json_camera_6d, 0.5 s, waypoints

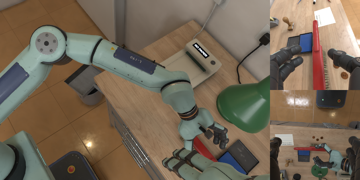R 135 212 411, -6 41 91, -59 -75 30, 152, tips 0 -92 177, 15 90 178, -15 90 178. L 251 202 701, 50 74 45, -79 60 -11, 60, tips 0 42 177, 15 -41 178, -15 -41 178. Camera 1737, 6 -41 -91
{"right": {"position": [0.135, 0.212, 0.411], "rotation": [-0.805, 0.517, -0.292, -0.590, -0.749, 0.301], "gripper": 0.152, "thumb": [0.000, -0.092, 0.177], "index": [0.015, 0.090, 0.178], "middle": [-0.015, 0.090, 0.178]}, "left": {"position": [0.251, 0.202, 0.701], "rotation": [0.351, 0.306, -0.885, -0.794, 0.598, -0.108], "gripper": 0.060, "thumb": [0.000, 0.042, 0.177], "index": [0.015, -0.041, 0.178], "middle": [-0.015, -0.041, 0.178]}}

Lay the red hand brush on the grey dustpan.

{"right": {"position": [0.134, 0.211, 0.412], "rotation": [-0.804, 0.517, -0.293, -0.591, -0.749, 0.300], "gripper": 0.152, "thumb": [0.000, -0.092, 0.177], "index": [0.015, 0.090, 0.178], "middle": [-0.015, 0.090, 0.178]}, "left": {"position": [0.259, 0.211, 0.708], "rotation": [0.349, 0.304, -0.886, -0.792, 0.602, -0.106], "gripper": 0.052, "thumb": [0.000, 0.037, 0.177], "index": [0.015, -0.036, 0.178], "middle": [-0.015, -0.036, 0.178]}}
